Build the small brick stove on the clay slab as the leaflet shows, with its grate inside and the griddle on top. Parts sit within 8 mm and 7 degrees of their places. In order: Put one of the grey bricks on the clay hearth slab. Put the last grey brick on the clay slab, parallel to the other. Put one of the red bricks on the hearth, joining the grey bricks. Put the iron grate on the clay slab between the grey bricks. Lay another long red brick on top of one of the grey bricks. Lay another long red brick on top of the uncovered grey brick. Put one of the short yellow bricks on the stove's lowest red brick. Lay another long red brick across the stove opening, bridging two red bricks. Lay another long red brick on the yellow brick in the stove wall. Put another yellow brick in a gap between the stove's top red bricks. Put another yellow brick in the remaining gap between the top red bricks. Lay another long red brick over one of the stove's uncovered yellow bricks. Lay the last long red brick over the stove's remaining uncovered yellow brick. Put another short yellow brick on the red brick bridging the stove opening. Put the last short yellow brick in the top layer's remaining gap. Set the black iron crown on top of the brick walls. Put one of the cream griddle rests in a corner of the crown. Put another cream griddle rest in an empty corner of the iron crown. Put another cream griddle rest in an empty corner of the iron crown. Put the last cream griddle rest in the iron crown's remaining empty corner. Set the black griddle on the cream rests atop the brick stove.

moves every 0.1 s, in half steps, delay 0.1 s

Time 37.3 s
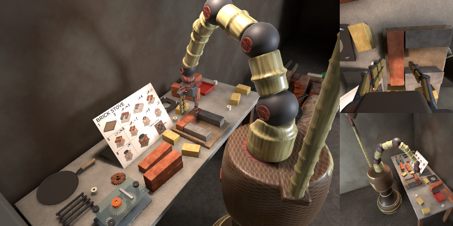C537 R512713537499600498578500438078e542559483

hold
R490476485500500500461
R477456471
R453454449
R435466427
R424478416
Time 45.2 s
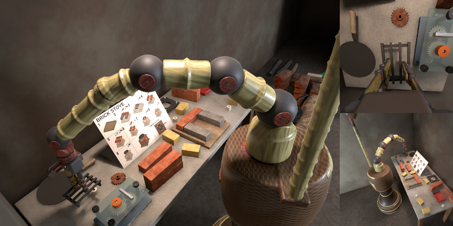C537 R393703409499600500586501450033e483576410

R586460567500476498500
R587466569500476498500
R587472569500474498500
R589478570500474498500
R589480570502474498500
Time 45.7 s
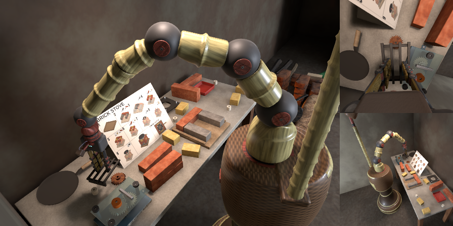C537 R413697425499600500595501469033e494561417

R589482572502476498500
R587484571500476498500
R589488570500474498500
R589492570500474498500
R589492570500474498500
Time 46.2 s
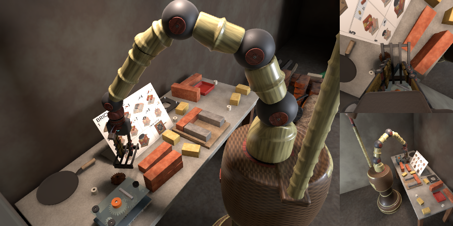C537 R436694443499600500600501492033e507550426

R589494572500474498500
R589496570500476498500
R587496569500476498500
R589498570502474498500
R587498569502474500500
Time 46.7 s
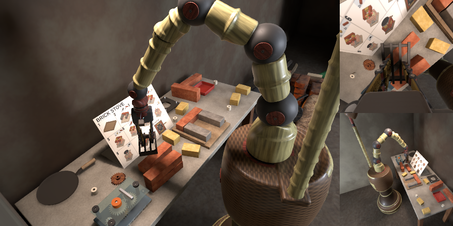C537 R461694463500600500599501517033e521543437

R589500570500474500500
R587502569500476498500
R587504569502476498500
R587506569502474498500
R588506567502474498500
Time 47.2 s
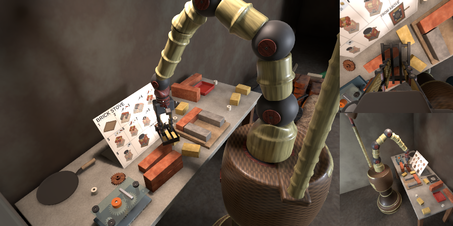C537 R482696480499600500593501537033e530541445

R588506567500476498500
R588508567500476500500
R587510569502474500500
R588512567502474498500
R586512565502476498500
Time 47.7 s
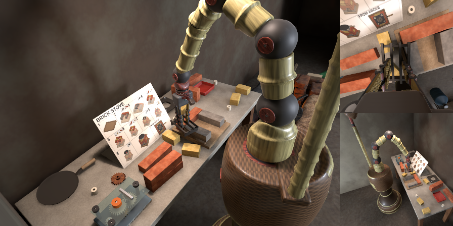C537 R504700498499600500581501558033e540541456

R584514565502476498500
R582516563502476498500
R574516558500478498500
R565516551500482498500
R552518542502486498500
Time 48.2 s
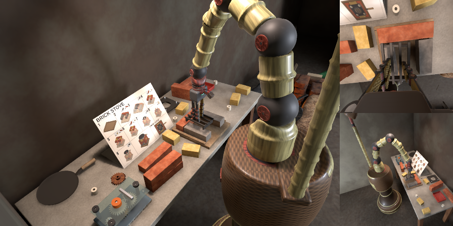C537 R527706516500600499566501575033e551546469

R539522532502488500500
R526518519502492500500
Re496508524
R502496500
hold
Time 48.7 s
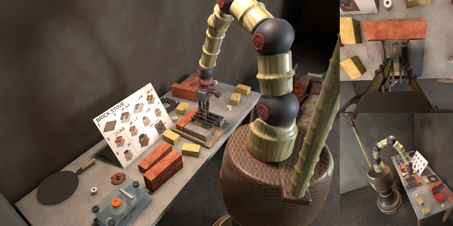C537 R533710521500600500561500579033e553549474

hold
hold
hold
R500496496
hold
hold
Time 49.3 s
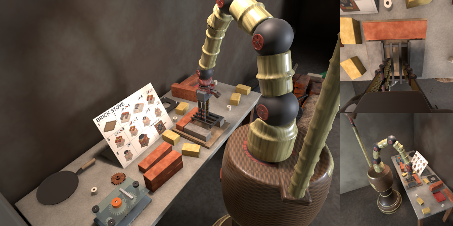C537 R532710520500600500562500579033e553549475

hold
R498498500
R496508502
R496526502500502500500
R498540500
R500542498
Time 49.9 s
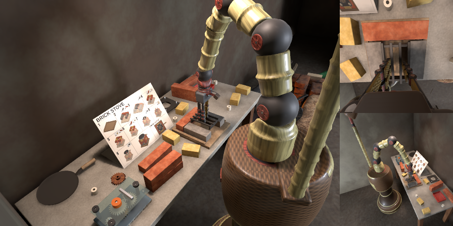C537 R532714521500600500562500578033e552551477

R502534496
R502524498
R502514498
R500504498
hold
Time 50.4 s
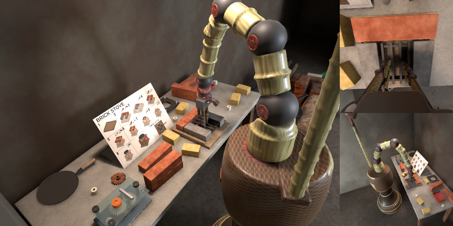C537 R531723521500600500562500578033e550558482

hold
R502502496500500500510
R502502496500500500506
hold
hold
hold
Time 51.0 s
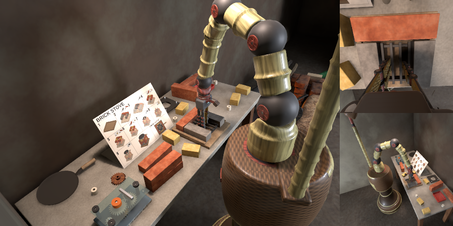C537 R531724521500600500562500578041e549559482

hold
hold
hold
R500484500
R500458500
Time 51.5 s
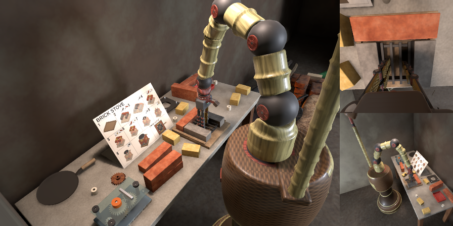C537 R531723521500600500562500578039e550558481

R491436509500492500500
R476426522500480500500
R460434536500472500500
R453450545500466500500
R451468547500464500500
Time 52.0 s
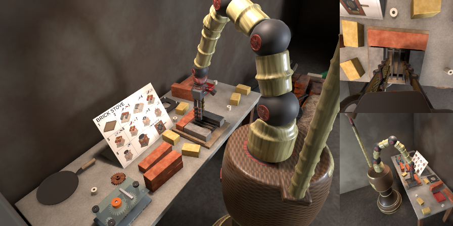C537 R524708528500600500547500588039e549551476

R449476547500462500500
R449480545500462500500
R451482547502462500500
R451486547502464502500
R449488547500464502500
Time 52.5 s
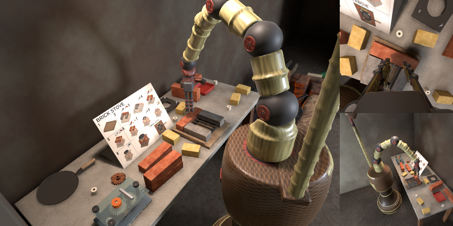C537 R510704541500600500514500599039e543555480

R449490545500464500500
R451492547502462500500
R451494545502462502500
R449494545502464502500
R449496545502464500500
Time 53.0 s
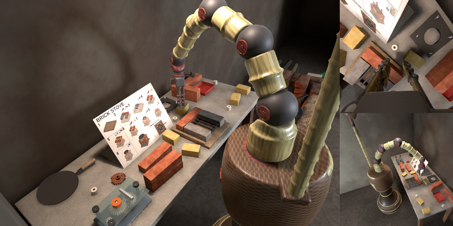C537 R497702553500600500480500598039e537563486

R451496547502462500500
R451498547500462502500
R451498545500464502500
R453498541502466502500
R460498536502470500500
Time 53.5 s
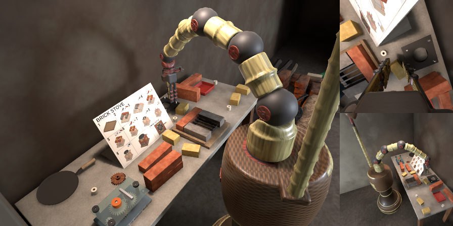C537 R485703565500600499452501587039e531572491

R473498525502480500500
R489498511502490502500
hold
hold
hold
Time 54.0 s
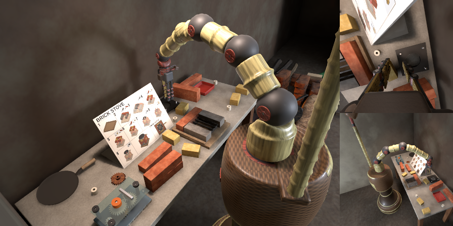C537 R479703569500600500441500580039e528578494

hold
hold
R500496498 B499497500
B497492500
B495486500
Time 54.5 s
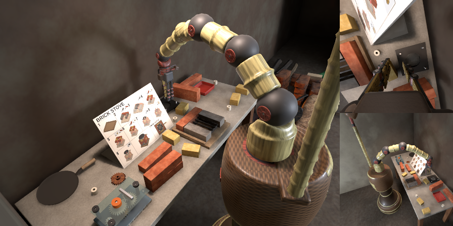C537 R480703570500600500441500581039e528578494

B493481500
B491476500
B488471500
B486466500
B485461500
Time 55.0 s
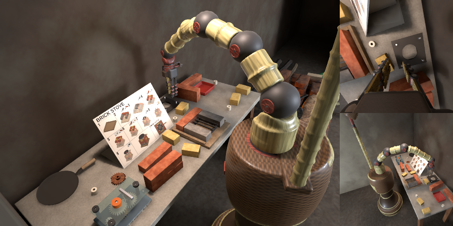C537 R488703582500600500441500581039e537578507

B484458500
B482455500
B481453501
B481450501
B480449500
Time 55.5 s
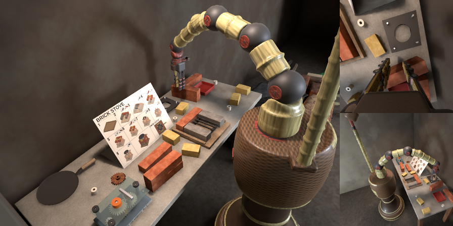C537 R502703604499600500441500580039e551578528

B480449500
B480449500
B480450500
B481451500
B482454500
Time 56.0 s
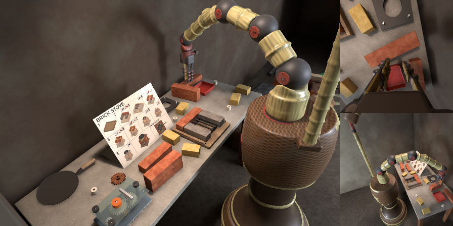C537 R517703628499600500441500580039e566578552

B483456500
B484459500
B486463500
B487468500
B489473501
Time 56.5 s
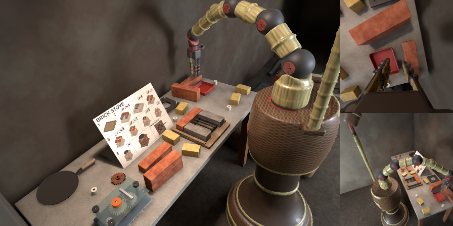C537 R528703645499600500441500580039e576578568

B491478501
B493483500
B496488500
hold
hold
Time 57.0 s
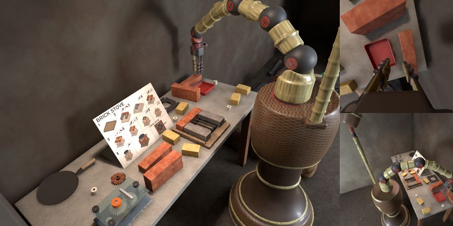C537 R534703653499600500441500580039e583578578

hold
hold
hold
hold
hold
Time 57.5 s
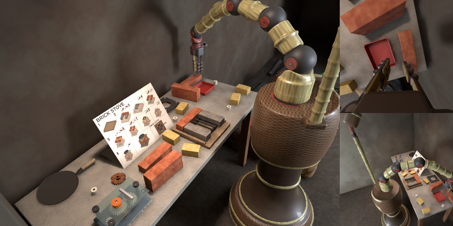C537 R533703653500600500441500580039e583578578

hold
R483506510500490500539
R465518527500478500500
R454530535500472500500
R454534533502474500500
